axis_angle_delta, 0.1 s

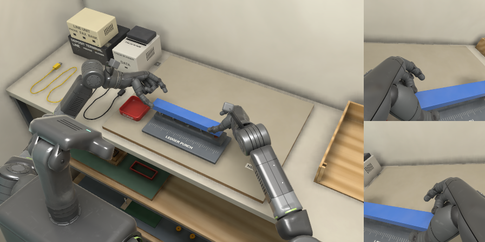R 560 -102 1003, -1 76 -64, 100 1 0, 43, tips 15 7 125, 15 86 125, 6 44 74, -10 40 66, -21 39 60. L 558 123 1003, 1 -77 -64, -100 -1 0, 43, tips 15 -7 125, 15 -86 125, 6 -44 74, -10 -40 66, -21 -39 60. Base. Camera -140 -474 1876, 55 40 -74, 53 -84 -6

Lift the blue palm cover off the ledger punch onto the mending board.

right position: 0.3 0.2 -2.2; rotation: 0.17 -0.62 -0.77 0.1; gripper: 3.9; thumb: 0.0 0.5 0.0; index: 0.0 -0.6 0.0; middle: 0.0 0.0 -0.1; ring: 0.0 0.0 0.0; little: 0.1 0.0 0.0
left position: 0.3 0.1 -2.2; rotation: 0.41 -0.91 0.02 0.2; gripper: 3.9; thumb: 0.0 -0.5 0.0; index: 0.0 0.6 0.0; middle: 0.0 0.0 -0.1; ring: -0.1 0.0 0.0; little: 0.0 0.0 0.0
base: 0.0 0.0 0.0
